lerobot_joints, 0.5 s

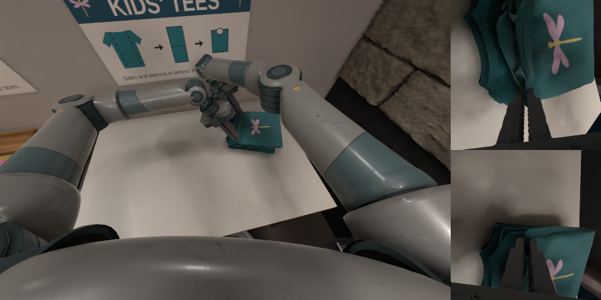R joints 86 -12 -107 38 -101 105 53, 714 -34 86, -4 -56 -83, -6 -82 56, 8. L joints 72 32 -83 107 88 -60 66, 553 -20 87, -4 -57 -82, -6 -82 57, 7. Torso joints 699. Base. Head 3 56. Camera 128 5 611, 55 3 -83, 5 -100 0
{"right_j1.pos": 85.6, "right_j2.pos": -12.1, "right_j3.pos": -106.6, "right_j4.pos": 37.6, "right_j5.pos": -100.5, "right_j6.pos": 104.7, "right_j7.pos": 53.4, "right_grip.pos": 6, "left_j1.pos": 72.2, "left_j2.pos": 32.0, "left_j3.pos": -83.2, "left_j4.pos": 106.8, "left_j5.pos": 87.9, "left_j6.pos": -59.5, "left_j7.pos": 65.9, "left_grip.pos": 5, "t1.pos": 698.8, "forward.pos": 0.0, "left.pos": 0.0, "turn_left.pos": 0.0, "pan.pos": 3.0, "tilt.pos": 56.0}

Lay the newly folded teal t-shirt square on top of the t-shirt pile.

{"right_j1.pos": 85.4, "right_j2.pos": -13.1, "right_j3.pos": -106.6, "right_j4.pos": 35.8, "right_j5.pos": -100.6, "right_j6.pos": 104.5, "right_j7.pos": 52.6, "right_grip.pos": 4, "left_j1.pos": 72.3, "left_j2.pos": 32.6, "left_j3.pos": -83.3, "left_j4.pos": 107.0, "left_j5.pos": 88.2, "left_j6.pos": -59.5, "left_j7.pos": 65.5, "left_grip.pos": 4, "t1.pos": 699.2, "forward.pos": 0.0, "left.pos": -0.1, "turn_left.pos": 0.0, "pan.pos": 3.0, "tilt.pos": 56.0}
